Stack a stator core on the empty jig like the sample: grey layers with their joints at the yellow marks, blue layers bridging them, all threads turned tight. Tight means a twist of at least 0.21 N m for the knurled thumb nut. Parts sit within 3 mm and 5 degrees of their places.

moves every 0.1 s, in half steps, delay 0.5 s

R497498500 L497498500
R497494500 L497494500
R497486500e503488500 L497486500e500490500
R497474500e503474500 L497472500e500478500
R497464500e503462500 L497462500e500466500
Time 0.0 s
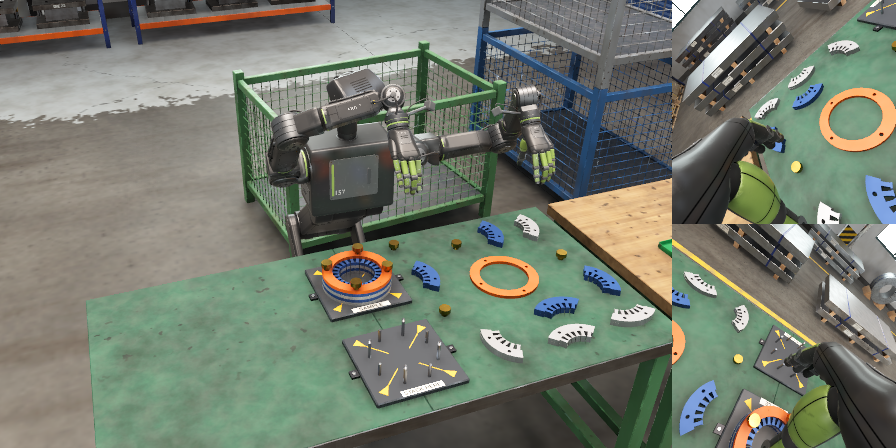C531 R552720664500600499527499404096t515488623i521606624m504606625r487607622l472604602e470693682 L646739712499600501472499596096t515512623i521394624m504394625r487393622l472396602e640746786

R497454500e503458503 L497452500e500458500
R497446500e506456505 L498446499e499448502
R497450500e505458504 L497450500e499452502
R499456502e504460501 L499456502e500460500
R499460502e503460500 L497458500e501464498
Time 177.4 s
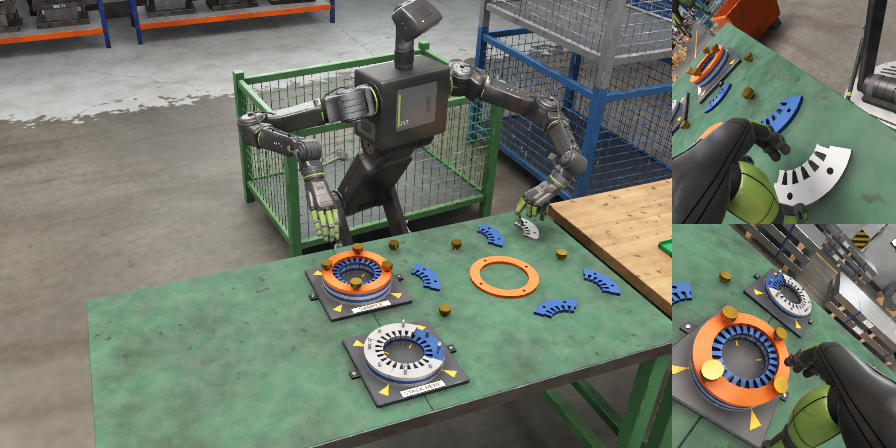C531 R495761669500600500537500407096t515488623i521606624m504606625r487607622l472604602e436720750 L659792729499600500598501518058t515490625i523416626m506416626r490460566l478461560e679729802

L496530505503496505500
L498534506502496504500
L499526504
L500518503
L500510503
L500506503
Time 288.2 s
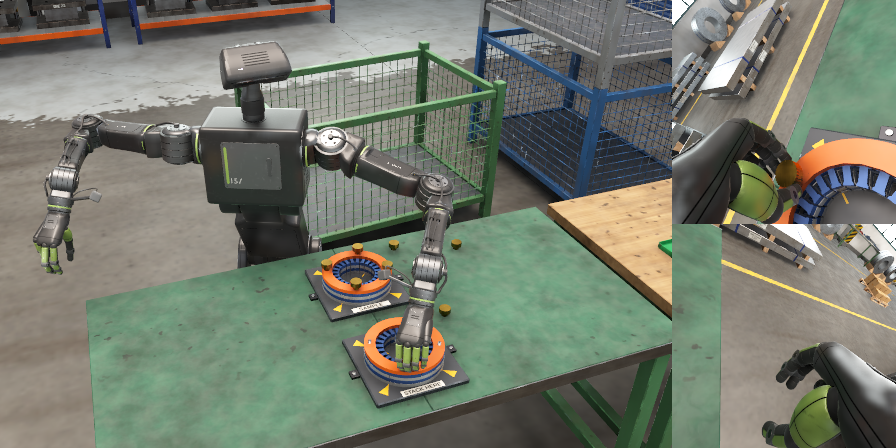C531 R319761625500600500475500403045t515517625i523577625m506577625r490541566l479539560e316710725 L544781554500600500539500592022t517469624i520430625m503434625r487437621l472436609e567723648

L495500503503516500500
L493500505503514500500
Lt497466484
hold
L499496502500500500500
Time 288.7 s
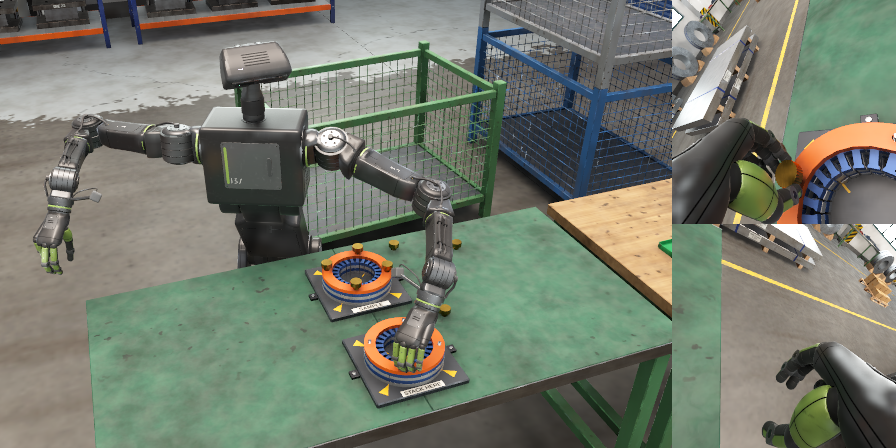C531 R319761625500600500475500403045t515517625i523577625m506577625r490541566l479539560e316710725 L544781554500600499560501580022t517469624i520430625m503435625r487437621l472436609e565725645

hold
Lt495466484
hold
hold
Lt495471487i501520494m501510496
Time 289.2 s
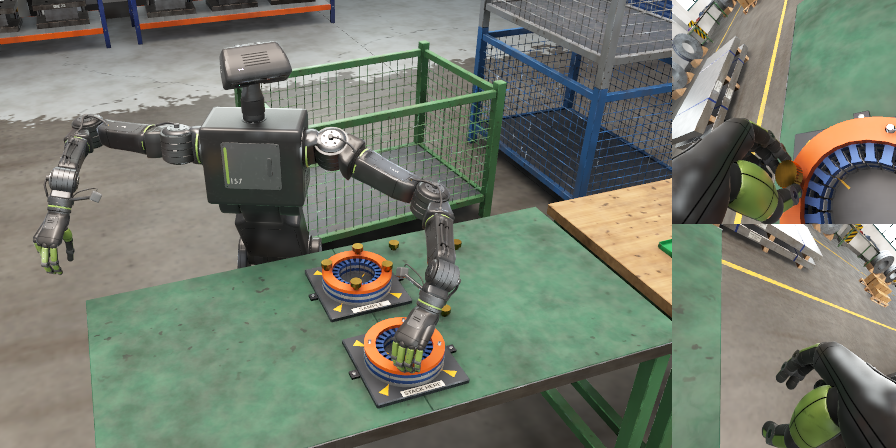C531 R319761625500600500475500403045t515517625i523577625m506577625r490541566l479539560e316710725 L544781553499600499565501576022t517470624i519430625m503435625r487437621l472436609e564726644

Lt497487496i501509498m501504499
Lt500501500i500499500m500499500r500499500l500499500
Lt500502500i499497500m500497500r500497500l500497500
Lt500504500i499495500m500495500r500495500l500495500
Lt499512500i500489500m500489500r500486500l500487500
Lt498514500i501494500r500488500l500487500
Lt498508500i501499500m501495500
Lt499501500
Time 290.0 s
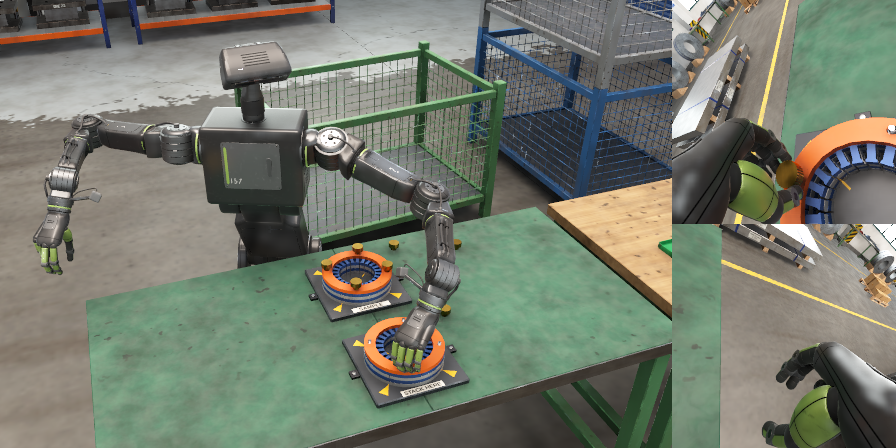C531 R319761625500600500475500403045t515517625i523577625m506577625r490541566l479539560e316710725 L544781553499600499565501576026t517472624i520429625m503434625r487436621l472435609e564726644

hold
L500494503
L502476504i501501500
L503452508500496500500
L512444526500486500500
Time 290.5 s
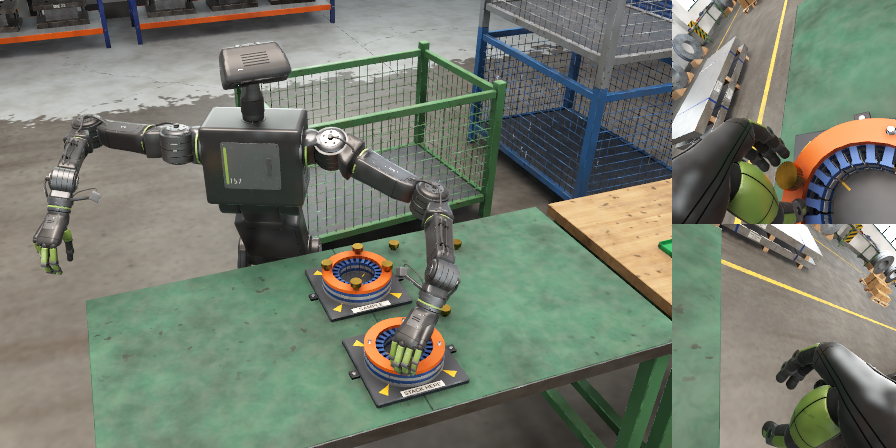C531 R318761625500600500475500403045t515517625i523577625m506577625r490541566l479539560e316710725 L544781553499600499565501576048t515485624i520422625m504423625r487422621l472420609e564726644

L520450547500476500500
L530474560499470502500
L530500566500468503500
L530514569502466501500
L530518569500466500500
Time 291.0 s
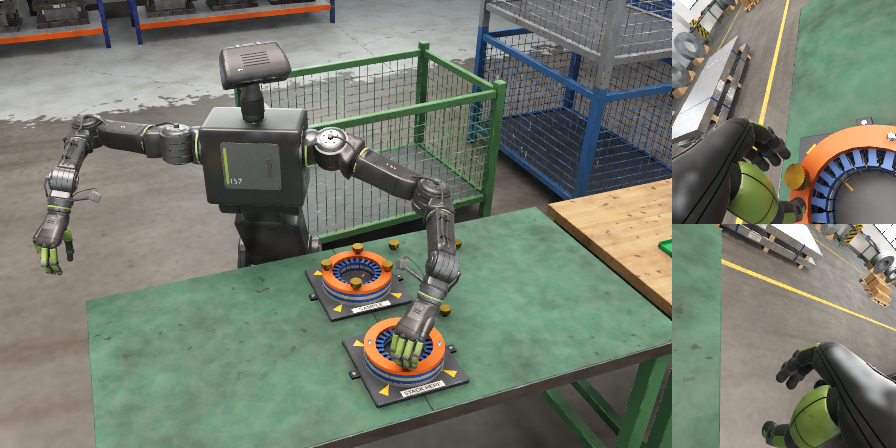C531 R318761625500600500475500403045t515517625i523577625m506577625r490541566l479539560e316710725 L544774555500600499563501577046t515484624i521423625m504423625r487422621l472420609e565724645

L530520566500466500500
L530520566502464501500
L530520566502464501500
L529520567502466501500
L529520567500466503500
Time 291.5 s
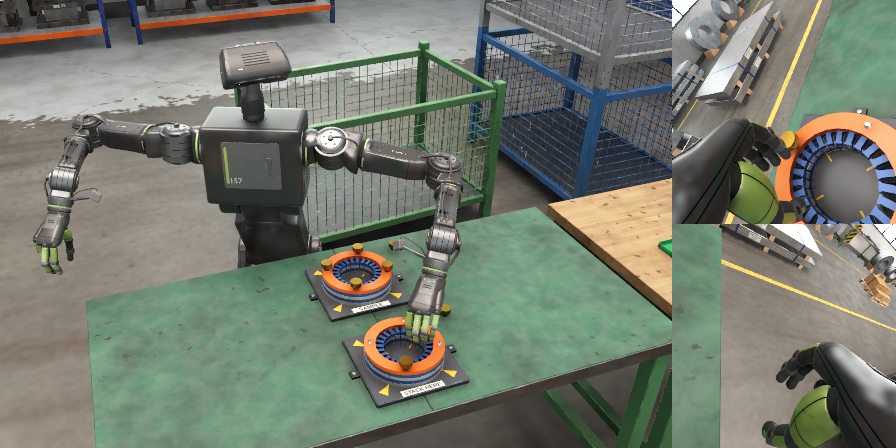C531 R319761625500600500475500403045t515517625i523577625m506577625r490541566l479539560e316710725 L553772573500600499534501594046t515484624i521423625m504423625r487422621l472420609e576713668

L529520567499464502500
L530520566500464500500e498472548
L530520566502466501500
L529518565502466501500
L529520565503464500500
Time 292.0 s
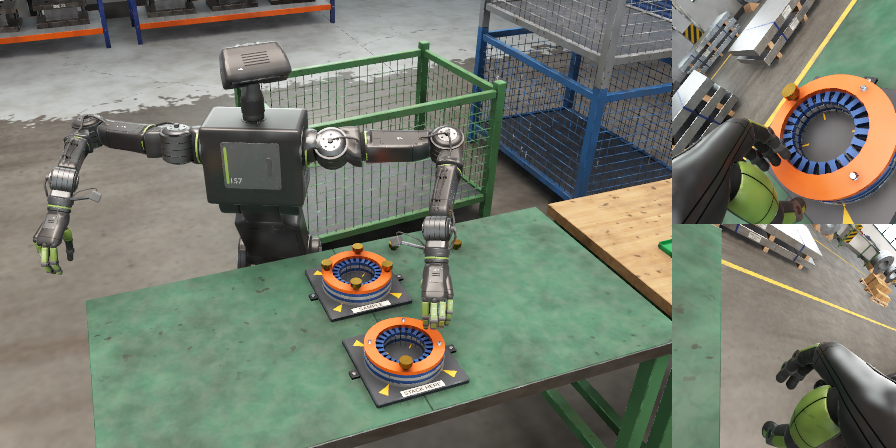C531 R319761625500600500475500403045t515517625i523577625m506577625r490541566l479539560e316710725 L561778592500600500502500600046t515484624i521423625m504423625r487422621l472420609e578701684

L530520563500464500500
L529520562500466500500
L523522549502474501500
L514522530502484501500
L507516514501492498500
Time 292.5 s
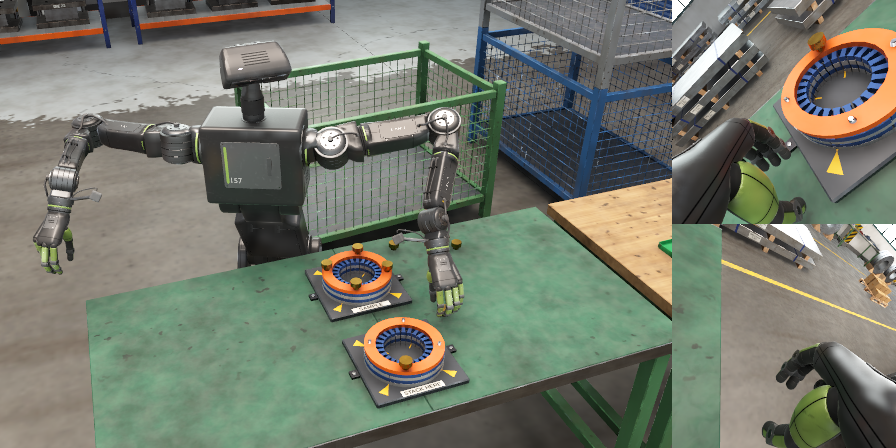C531 R319761625500600500475500403045t515517625i523577625m506577625r490541566l479539560e316710725 L570784610500600500468500595046t515484624i521423625m504423625r487422621l472420609e577695696

hold
hold
hold
hold
hold
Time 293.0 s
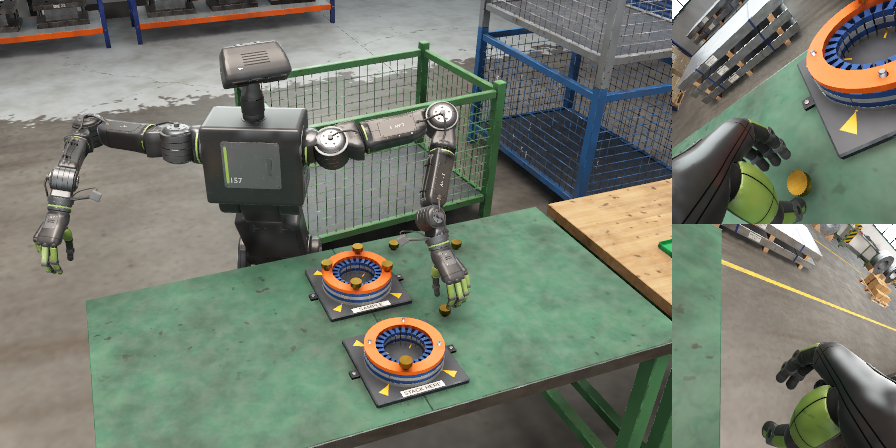C531 R319761625500600500475500403045t515517625i523577625m506577625r490541566l479539560e316710725 L575789622500600500449500586046t515484624i521423625m504423625r487422621l472420609e576694701

hold
L500500497
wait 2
L500512497
L503526497
L503530497
L498526499
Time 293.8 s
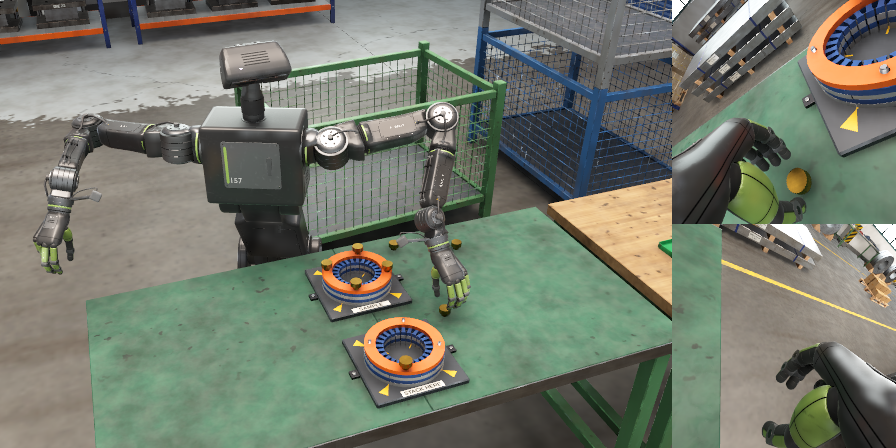C531 R319761625500600500475500403045t515517625i523577625m506577625r490541566l479539560e316710725 L575789622500600500449500586046t515484624i521423625m504423625r487422621l472420609e576695701

L498516499
L498508499
L500504500
hold
hold
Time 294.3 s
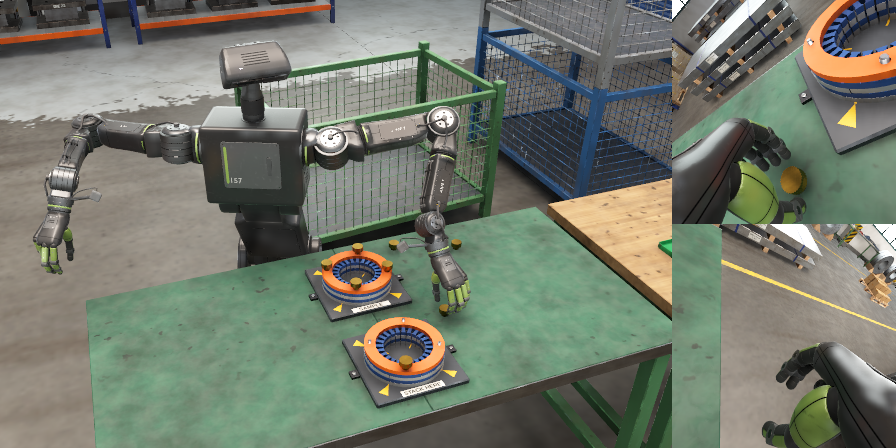C531 R319761625500600500475500403045t515517625i523577625m506577625r490541566l479539560e316710725 L575795621500600500449500586046t515484624i521423625m504423625r487422621l472420609e577698698

Lt500494500i500506500m500506500r500506500l500505500
Lt500488500i500512500m500512500r500512500l500511500
Lt500489500i500512500m500512500r500512500l500511500
Lt500490500i500506500m500506500r500505500l500510500
Lt500501500i500501500m500501500r500506500l500507500
Lt500493498i499505499m500503499
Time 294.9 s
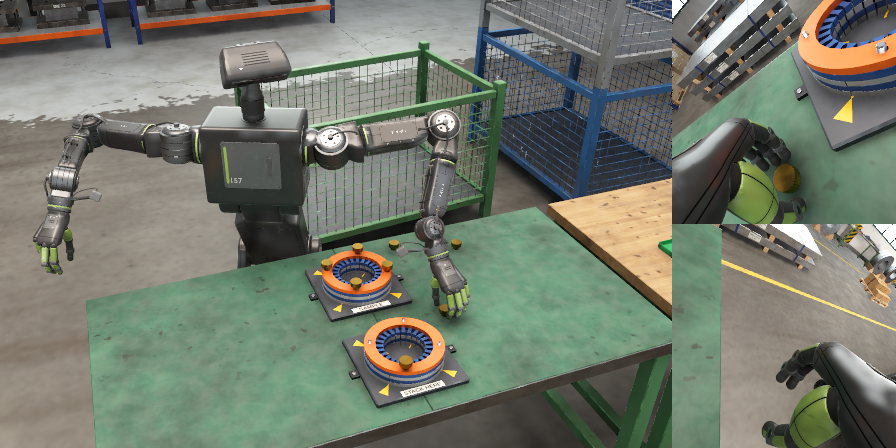C531 R319761625500600500475500403045t515517625i523577625m506577625r490541566l479539560e316710725 L575797621500600500449500586045t515483624i521423625m504423625r487422621l472420609e577698697

Lt501484495i499510497m500506497
Lt502478493i499512496m500507497
L498496499
L500484497t501479493i500513496m501508497r500502500l500502500
L500468494m501509497
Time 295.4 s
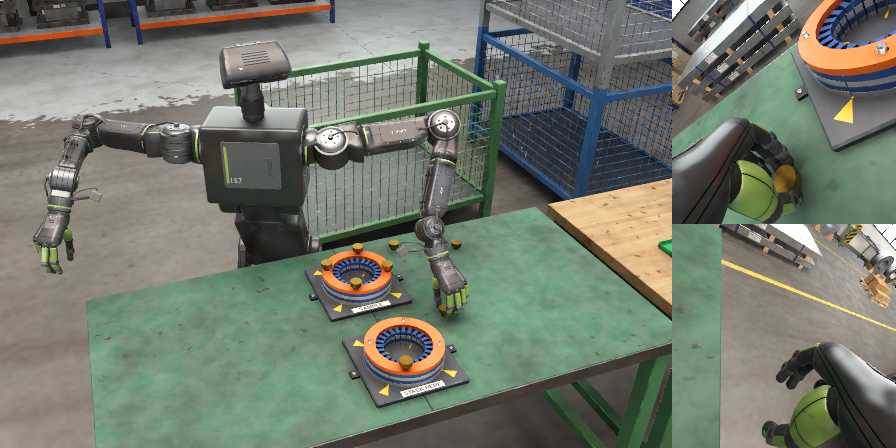C531 R319761625500600500475500403045t515517625i523577625m506577625r490541566l479539560e316710725 L575797621500600500449500586027t515475625i521433626m504433626r487437622l472436610e577698697

L494454479500498500500
L490444457
L485452432500496500500
L481464415
L479470408500496500500
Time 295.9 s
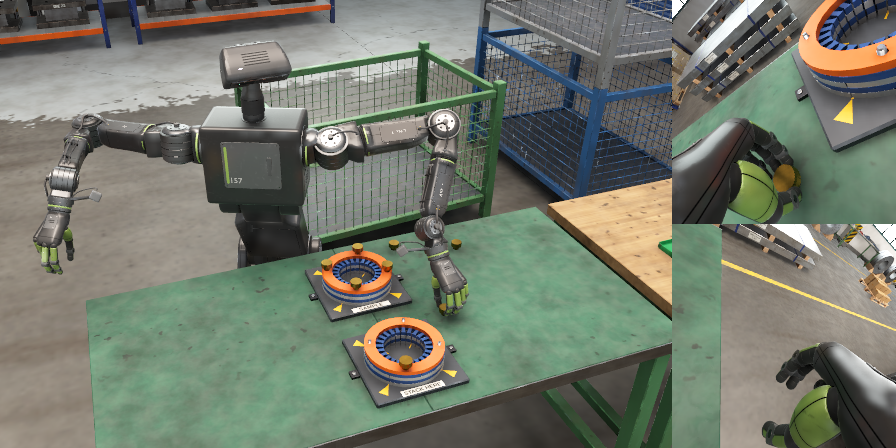C531 R319761625500600500475500403045t515517625i523577625m506577625r490541566l479539560e316710725 L575795621500600500449500586024t516472624i521434625m504433625r487440622l472438610e577697698

L479470408
L479470408500496500500
L479470408498496499500
L480470414498496499500
L482474421
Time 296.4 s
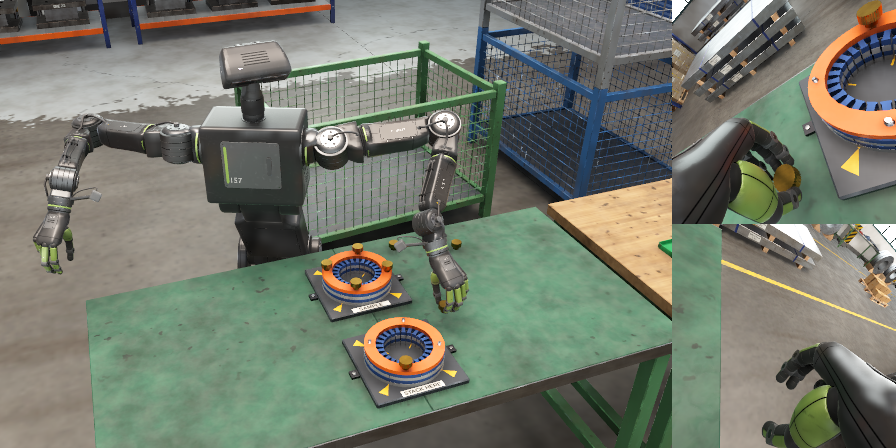C531 R318761625500600500475500403045t515517625i523577625m506577625r490541566l479539560e316710725 L572784607500600500447500585024t516472624i522434625m504433626r487441622l472439609e578699692

L486488443500498500500
L492500467
L496502486
hold
hold
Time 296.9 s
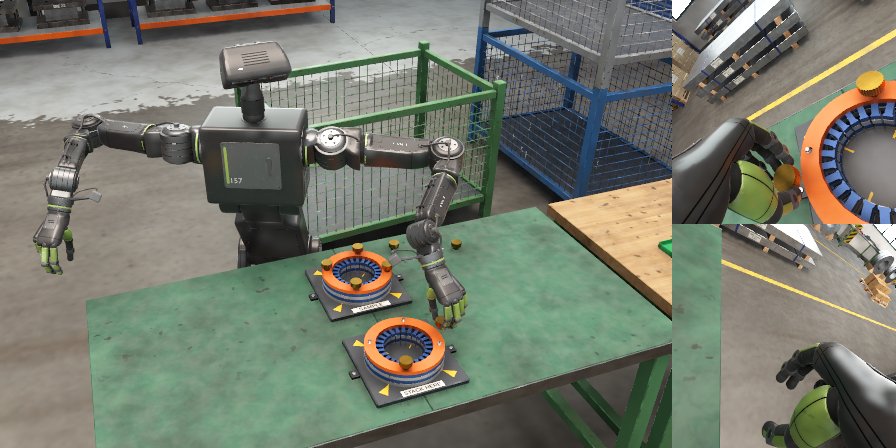C531 R319761625500600500475500403045t515517625i523577625m506577625r490541566l479539560e316710725 L566776580500600501444499583024t516472624i522434625m504433626r487441622l472439609e576712669

L500498503498500499500
hold
L500504500
L500514500500500497500
L502516501498500496500
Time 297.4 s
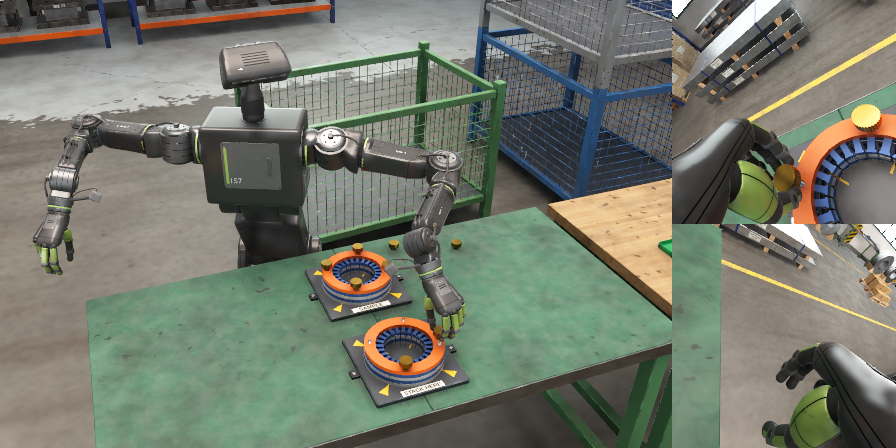C531 R319761625500600500475500403045t515517625i523577625m506577625r490541566l479539560e316710725 L564776573499600501443499582024t516472624i522434625m504433626r487441622l472439609e575714665

hold
hold
hold
hold
hold
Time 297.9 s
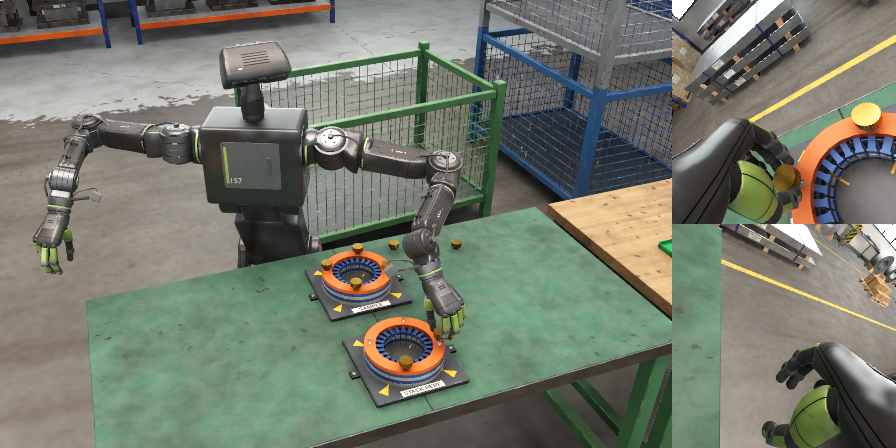C531 R319761625500600500475500403045t515517625i523577625m506577625r490541566l479539560e316710725 L565778573501600500443501582024t516472624i522434625m504433626r487441622l472439609e575714664

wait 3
L500500503
L500504503500500503500
L499506502
L500504500500500500500
L500502500t502480494
hold
hold
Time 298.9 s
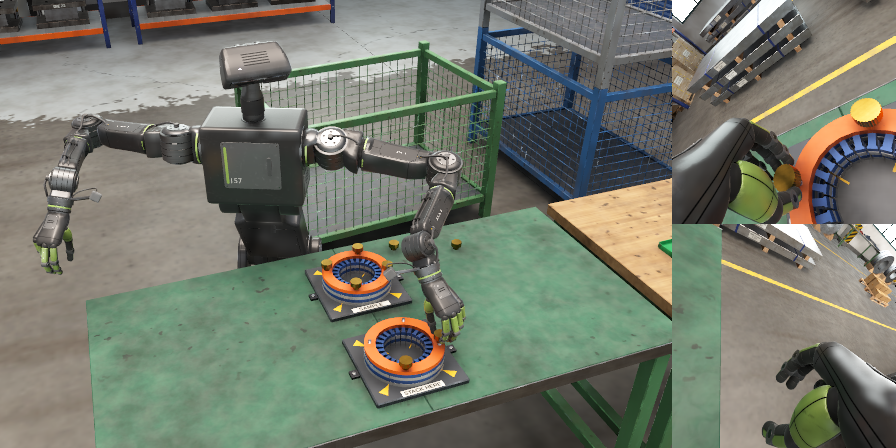C531 R319761625500600500475500403045t515517625i523577625m506577625r490541566l479539560e316710725 L565779573501600499443501582024t516472624i522434625m504433626r487441622l472439609e575714665

hold
L504500520502500501500t502484496i499510497m500507498
L504502532t501495499i500503499m500502499
L481502531502500501500t499503500i500501499m500500499r500499500l500499500
L453502518t498507500i499502499m500500499r500496500l500496500
L434502488t499509501i499504499m501501499r500494500l500494500
L438504462t499507501i498505499m501509498r500493500l500490500e479524439
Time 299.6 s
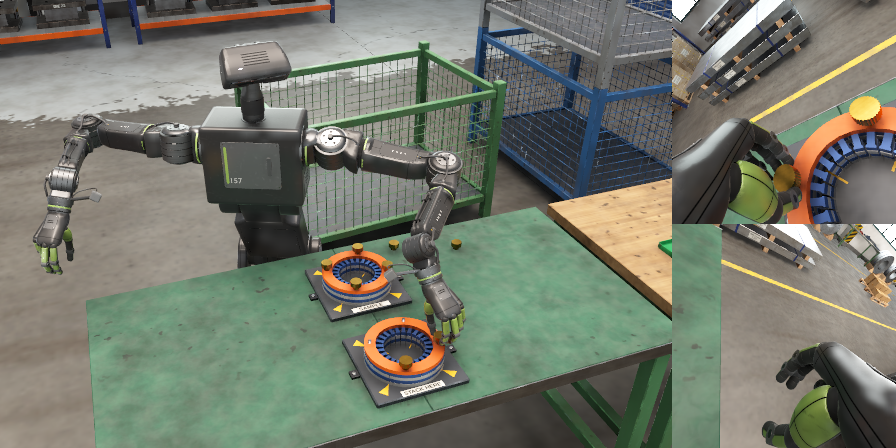C531 R319761625500600500475500403045t515517625i523577625m506577625r490541566l479539560e316710725 L565780573501600499443501582024t516472624i522434626m504433626r487441622l472439609e575714666

L479502448i498504499m501513497r502493499l500490500e484512454
L533502452i499500499m500512496r506499498
L578502496i500499500m500503499
L577500540m500499501r501500500
L536500571t496499500
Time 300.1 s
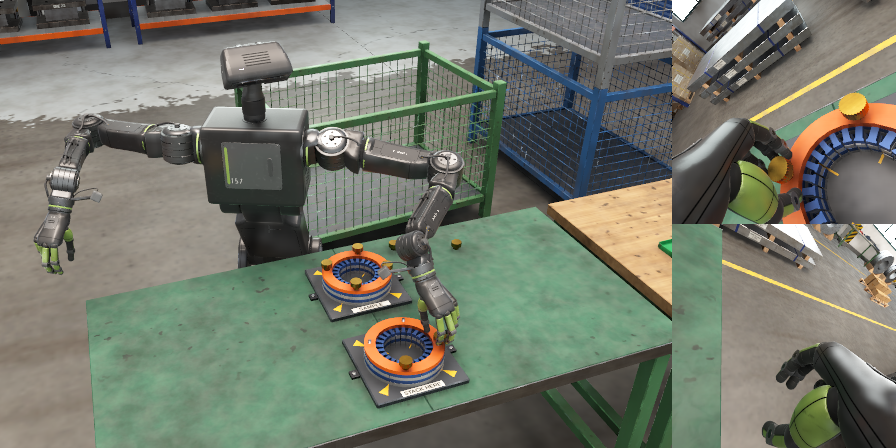C531 R319761625500600500475500403045t515517625i523577625m506577625r490541566l479539560e316710725 L561780576502600500442501581039t516475624i523425626m503417628r485435622l472435610e575715665

L496500581t491495499r499501501
L450500536t494495499m500499500
L430500487t498499500i500503500
L416500451t499500500i501510499
L422500438i503519499
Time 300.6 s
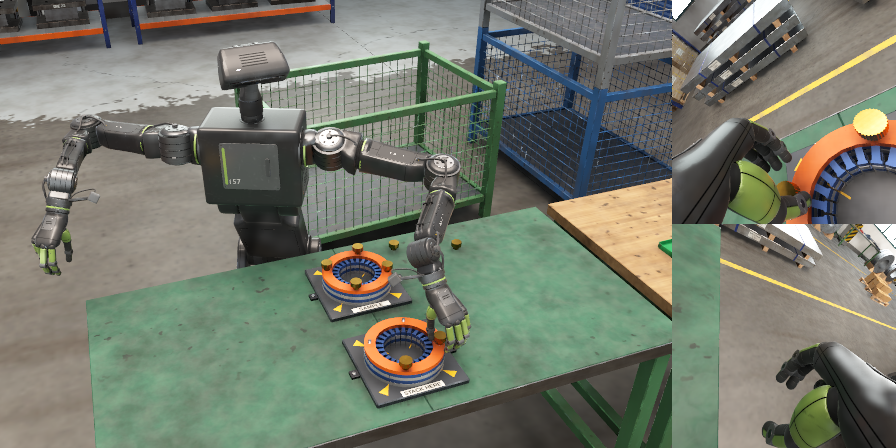C531 R317762625501600500475500403045t515517625i523577625m506577625r490541566l479539560e316710725 L568780572499600500444500583042t524485625i521427625m504429625r488426621l472425610e576713667

L475500444i501517498m502511498
L548500463i500502500m501507499r503509498
L587496501i500497501m500501500r501503499
L580500543i500496501
L536500571
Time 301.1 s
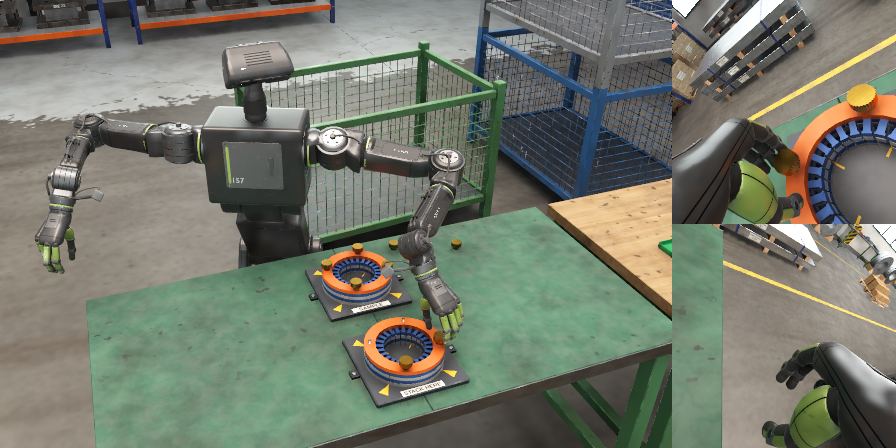C531 R320761625500600500475500403045t515517625i523577625m506577625r490541566l479539560e316710725 L560780574501600500442501581043t514479624i521424626m502417627r486422623l472425610e574716661

L494500577t491495500i500499500
L446500532t496496500
L428500485t499499500
L416500451i501508499
L422500438i502518499e477526429
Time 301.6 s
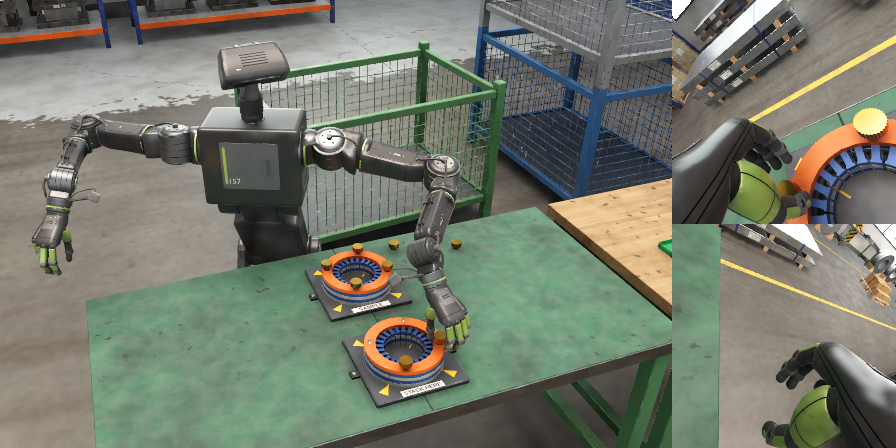C531 R318762625501600500475500403045t515517625i523577625m506577625r490541566l479539560e316710725 L569780573500600500444500583041t522485625i521429626m504428625r488427621l472425610e576713667

L475500444i501516498m503511498
L546500463i501502500m501508499
L585498502500500500500i501498501m500501500
L578500541i500496501
L536500568
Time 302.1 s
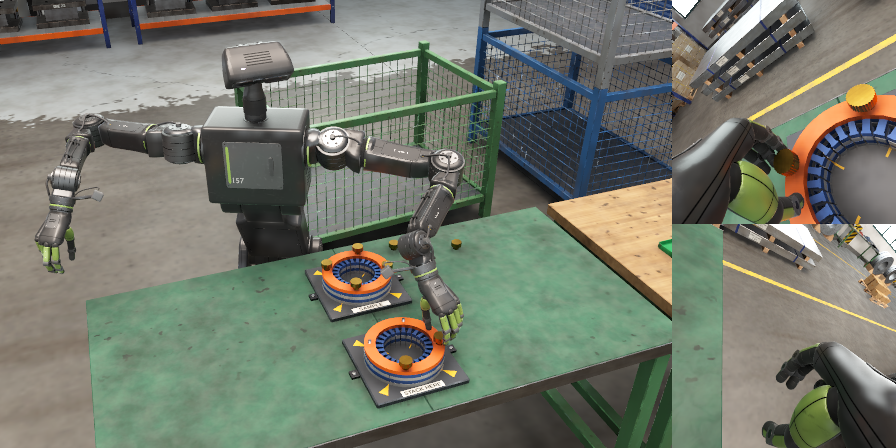C531 R320761625500600500475500403045t515517625i523577625m506577625r490541566l479539560e316710725 L560780574501600500441501581043t515479624i520424626m502417627r486423622l472425610e574716661

L494500574t491494500
L447500534t496496500
L428500485t499499500
L414500452i501509499
L422500438i503518499
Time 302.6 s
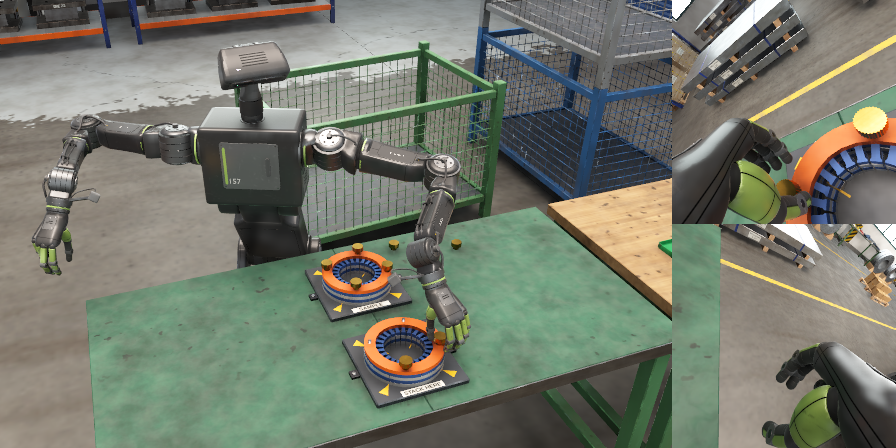C531 R318762625501600500475500403045t515517625i523577625m506577625r490541566l479539560e316710725 L567780571499600500444500583041t525484625i521429626m504428625r488427621l472425610e574715663

L473500442i501517498m503510498
L544500461i501503500m502508499r502508499
L587496501i500498501m501501500
L578500541i500496501
L535502570
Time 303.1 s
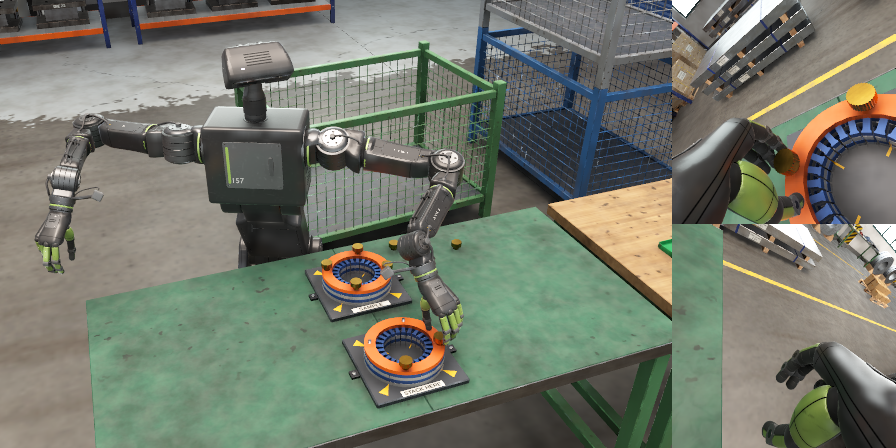C531 R320761625500600500475500403045t515517625i523577625m506577625r490541566l479539560e316710725 L560780575502600500441501581043t515479625i521423626m501417627r486422622l472425610e574716661

L494502577t488495499
L447502534t495496499
L428500485t499499500
L414500449i501508499e481526436
L420500436i502517499
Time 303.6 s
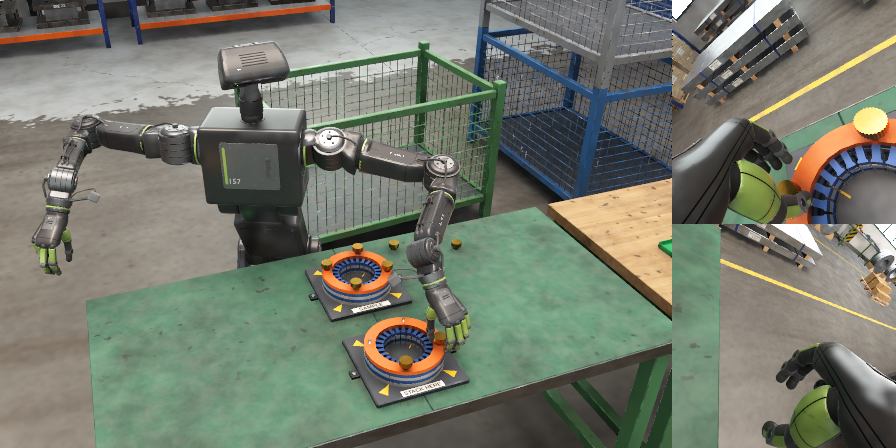C531 R318762625501600500475500403045t515517625i523577625m506577625r490541566l479539560e316710725 L569780573500600500443500582041t523484625i521428626m504428625r488427621l472425610e576714667

L473500442i501516498m502511498
L547500464i501502500m501507499
L587496504m500501500
L578498541i500497501
L536500568i500498500
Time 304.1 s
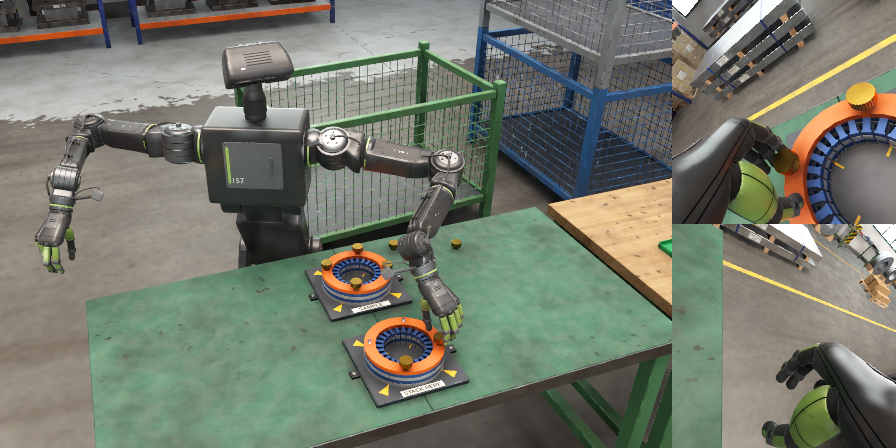C531 R320761625500600500475500403045t515517625i523577625m506577625r490541566l479539560e316710725 L560781574501600500441501581043t514479625i520424626m502417627r486423622l472425610e574716661

L494502574t491494499
L446502532t496496499
L427498484t499499500
L414498449i501508499
L420498436i502518499
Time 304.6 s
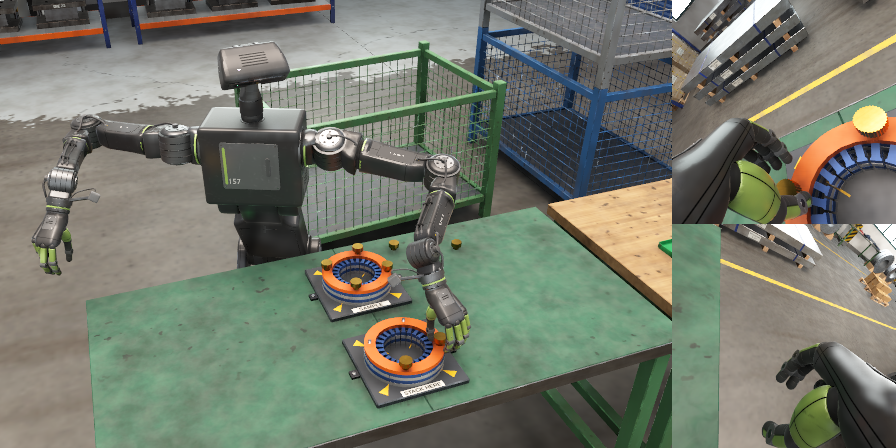C531 R318762625501600500475500403045t515517625i523577625m506577625r490541566l479539560e316710725 L569781573500600500443500582041t521485625i521429626m504428625r488428621l472425610e576713667

L475500444i501516498m503511498
L546500463i501502500m501508498
L587496501i501497501m500501500
L578500541
L536502571
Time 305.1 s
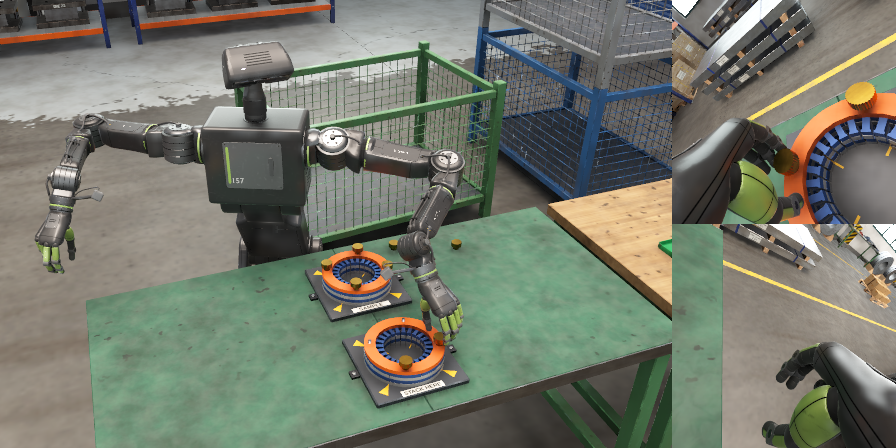C531 R320761625500600500475500403045t515517625i523577625m506577625r490541566l479539560e316710725 L560781574502600500441501581043t514479625i520424626m502417627r486423622l472425610e574717661

L493502576t491495499
L448500532t496496499
L428500485t499499500
L414500452i501508499e481528439
L418498439i503517499e477528432
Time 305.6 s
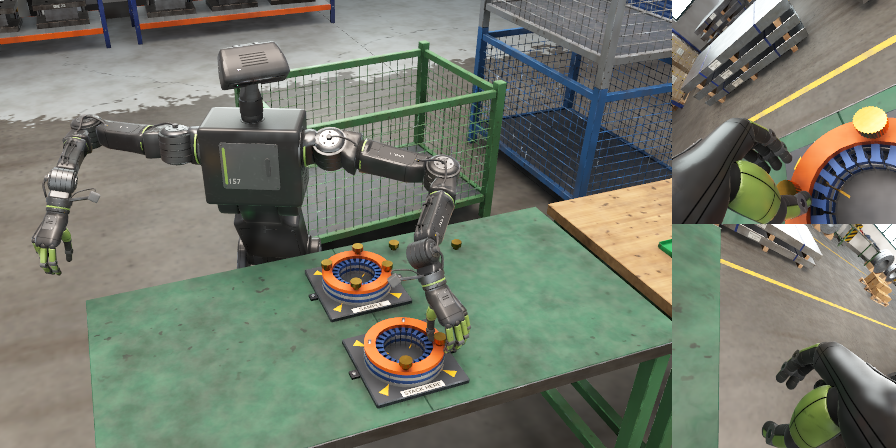C531 R318762625501600500475500403045t515517625i523577625m506577625r490541566l479539560e316710725 L569781573500600500443500582041t522484625i521428626m504428625r488427621l472425610e576714667

L462498449i501518498m503508498e486512458
L516496469t500498500i500507499m503503498r503501500l500503500
L550496509t501491498m501500499
L544496535t501484496i500503499m500502499r500502500
L525498529t500501500i500497501m500504500r500505500
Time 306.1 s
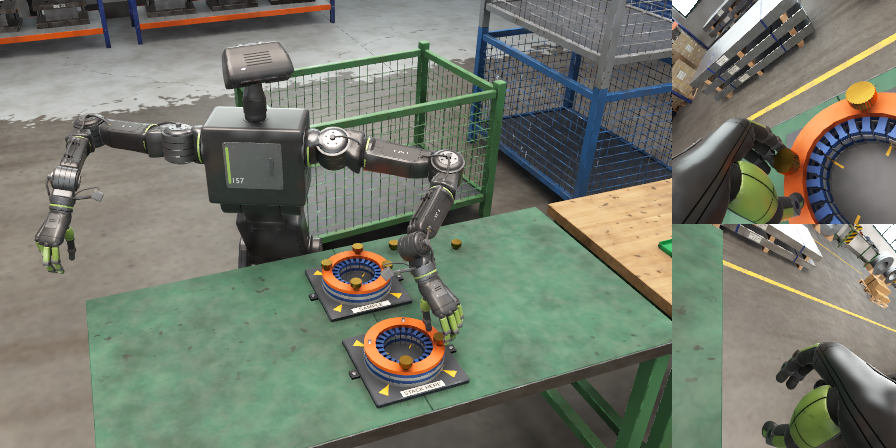C531 R320761625500600500476500403045t515517625i523577625m506577625r490541566l479539560e316710725 L561781575502600500441501580044t515479625i521422626m500416627r487426621l472425610e574716662

Lm500504500r500504500
Lt498503501i499500500m500499501r500505500l501503500
Lt500492499i500506499m500499500
L499498502t502478494i500512497m500503499
Lt503469488i499518495m500508498
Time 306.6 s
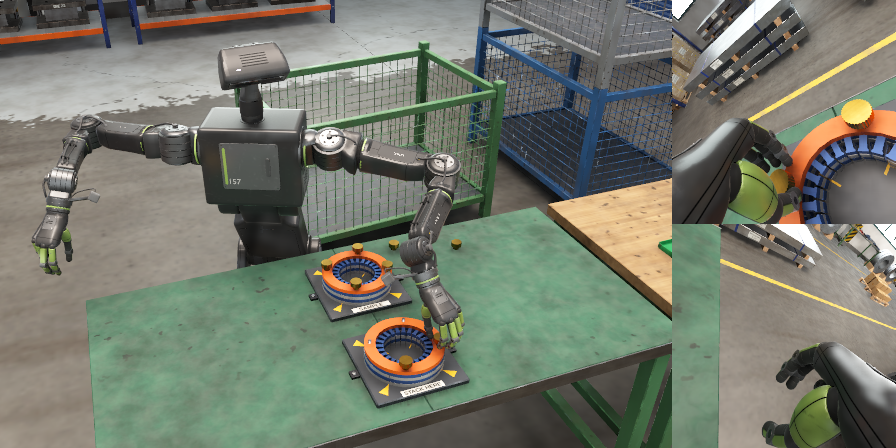C531 R318762625501600500475500403045t515517625i523577625m506577625r490541566l479539560e316711725 L564781573500600500443500582026t516471623i521434624m504426625r487425622l472428610e575715664

Lt502478492i499514496m500505498
Lt501486496i499513497m500501500r500502500l500502500
Lt502482494i500516496m500502499
Lt502478492i500518495m500503499
Lt503476491i499519495m500504499
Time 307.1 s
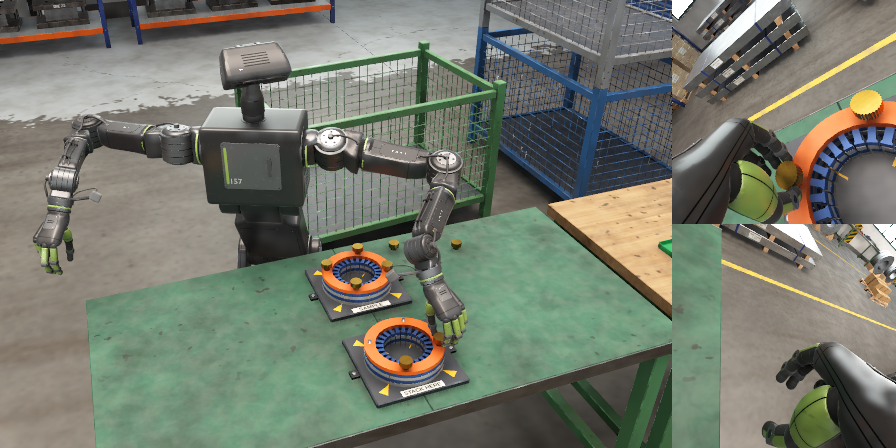C531 R319761625500600500475500403045t515517625i523577625m506577625r490541566l479539560e316711725 L565781574500600500443500582025t516470624i521430625m504430624r487432622l473430610e575714665

Lt503474490i499520494
L500498500500502500500t504469487i499523493m501505499
L500498500500516500500t503476491i499519495m501503499
L500498500500532500500t503474490
L500498500500538500500t503471487i499522493m500504498
L500498500500540500500t501468485i500525492m500505498
L498498499500540500500t500466484i500526491
L498498499500538500500
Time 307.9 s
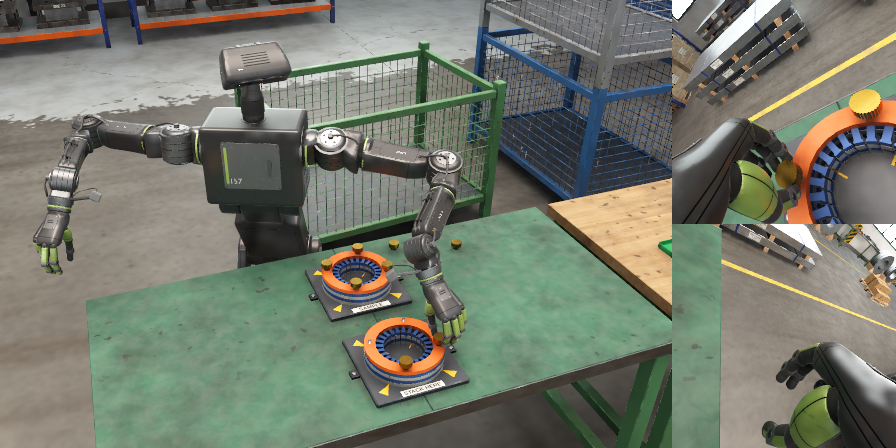C531 R319761625500600500475500403045t515517625i523577625m506577625r490541566l479539560e316711725 L565781575500600500447500585024t516469624i521430626m504432624r487434622l473432610e576714666

L498498499500528500500t497468485m501505499
L498498499500520500500
L497498497500516500500
L497498497500514500500
L497498497502514501500t495468485
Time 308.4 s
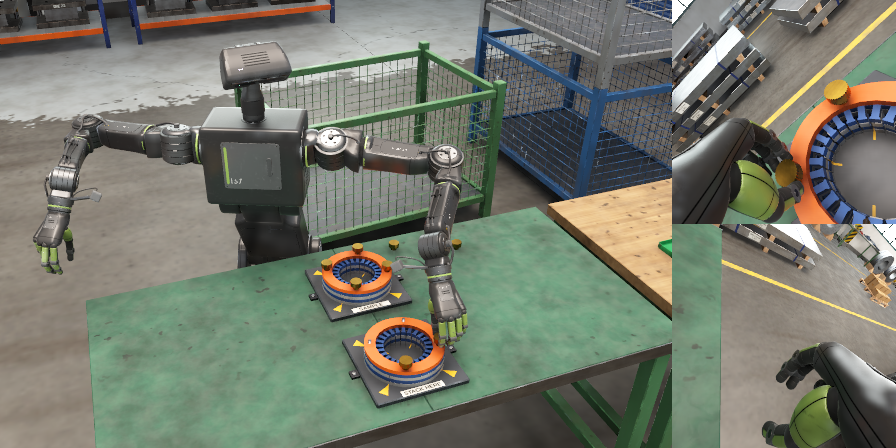C531 R319761625500600500475500403045t515517625i523577625m506577625r490541566l479539560e316711725 L566781575500600500481500598022t521468623i522429626m504433623r487434622l473432610e577712670

L497498497502514501500
L496498499500514500500t493468485
L496498499500516500500
L496498499500516500500
L500498500500500500500
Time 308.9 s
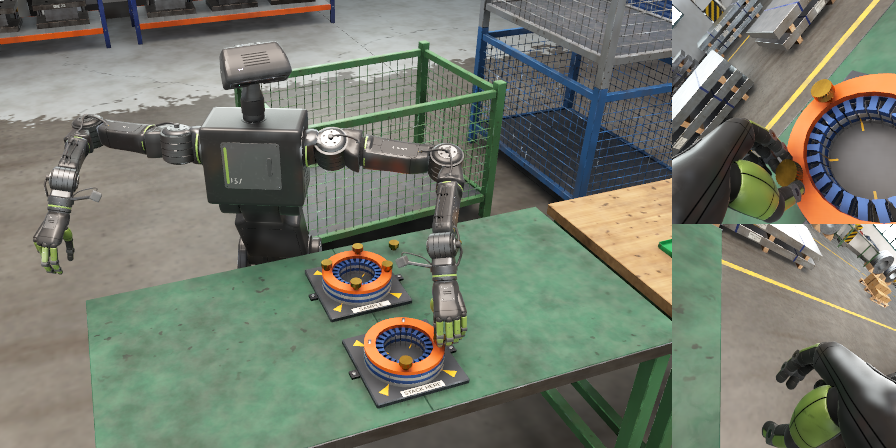C531 R319761625500600500475500403045t515517625i523577625m506577625r490541566l479539560e316711725 L566781575500600500495500600022t521468623i521430626m504434624r487434622l473432610e577712670

Lt492468484
hold
L498498499
Lt492468484
Lt494469486i499525492
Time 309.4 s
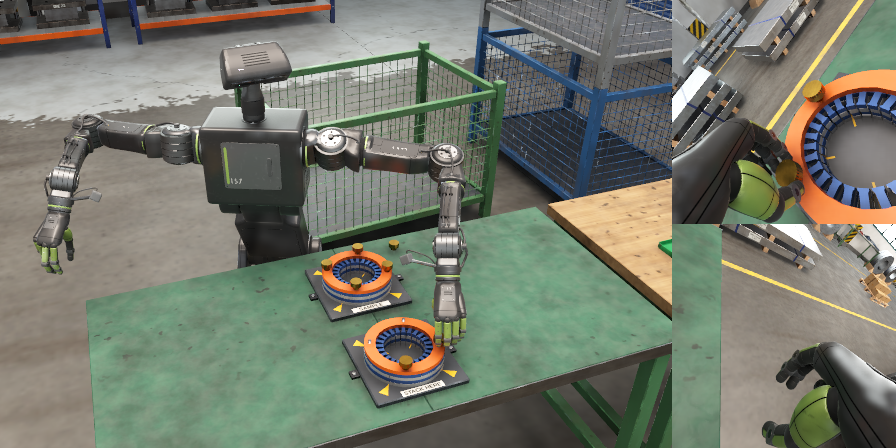C531 R319761625500600500475500403045t515517625i523577625m506577625r490541566l479539560e316711725 L566781575500600499503501600022t521468623i522430626m504434624r487434622l473432610e577712670

Lt495485495i499512497m501502499
Lt500501500i500499500m500499500
Lt500502500i500498500m500498500r500497500l500497500
Lt499503500i500496500m500496500r500495500l500495500
Lt497512500i500491500m500489501r500489500l500488500
Lt495514500i500495500m500489501r500490500
L500498503t496510501m500496501r500494500
Lt497503500
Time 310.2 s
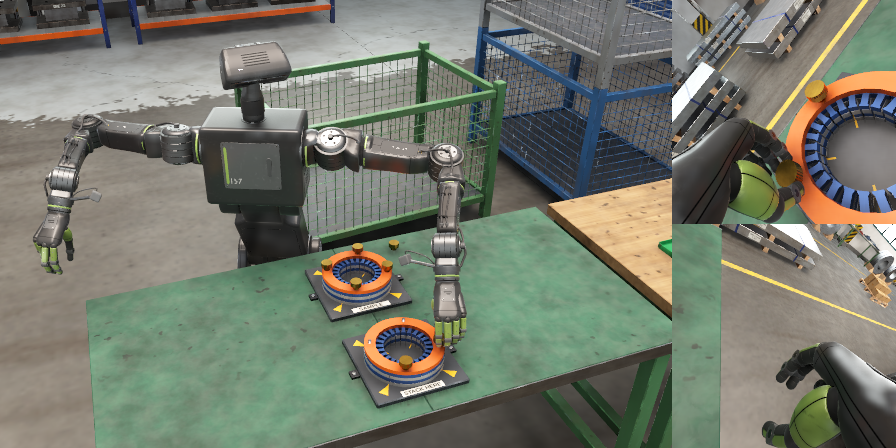C531 R319761625500600500475500403045t515517625i523577625m506577625r490541566l479539560e316711725 L566781574500600499502501600025t521470624i521428626m504432624r487434622l473432610e577712670

hold
L500498500t499499500i499501500
L500488500
L500472500
L499464502
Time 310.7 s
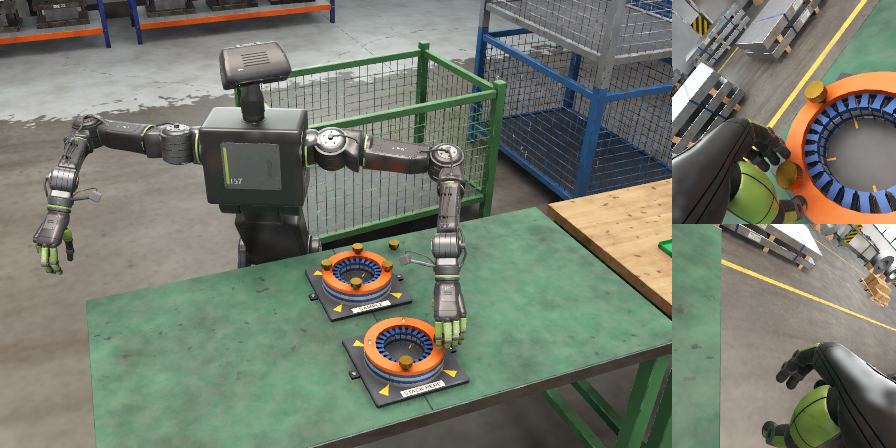C531 R319761625500600500475500403045t515517625i523577625m506577625r490541566l479539560e316711725 L566781574500600500502500600048t516484624i522422626m504422625r487422622l473420610e577712670

L499464502
L500474500
hold
hold
hold
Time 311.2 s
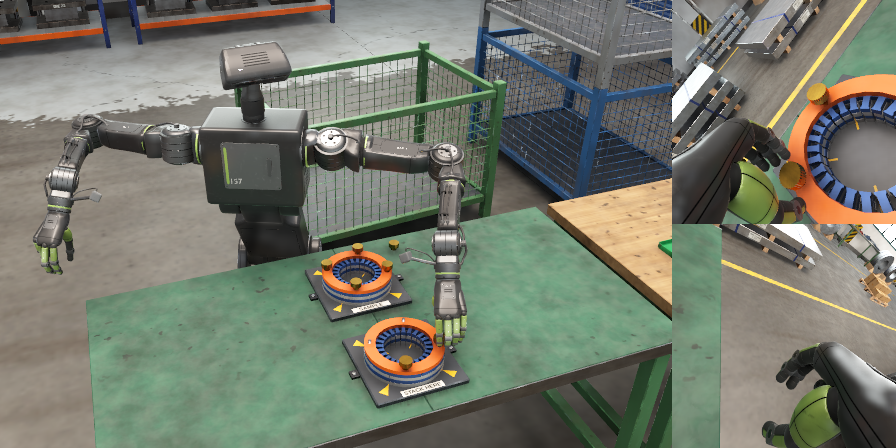C531 R319761625500600500475500403045t515517625i523577625m506577625r490541566l479539560e316711725 L566777574500600500502500600046t515483624i521423626m504423625r487422622l473420610e577711671

hold
B500500501
B500499508
B500497520
B501495533
B501494545
B501493555
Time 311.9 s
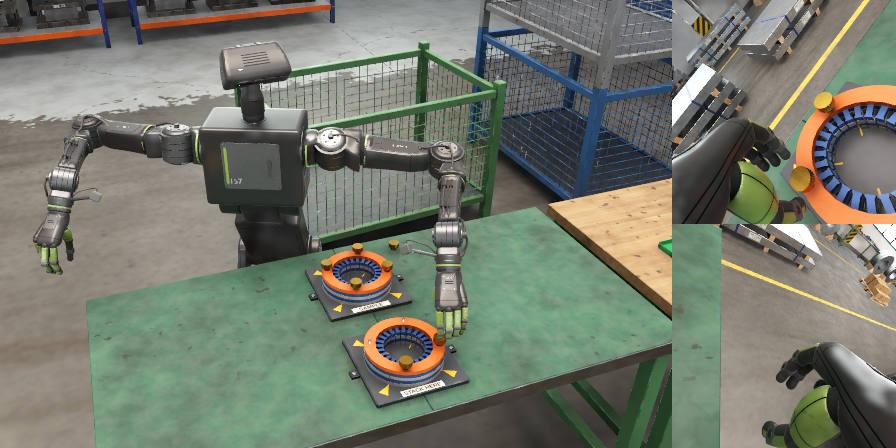C531 R319761625500600500475500403045t515517625i523577625m506577625r490541566l479539560e316711725 L566773574500600500502500600046t515483624i521423626m504423625r487422622l473420610e577710672

B502491563
B502490569
B502490572
B502490574
B502490573
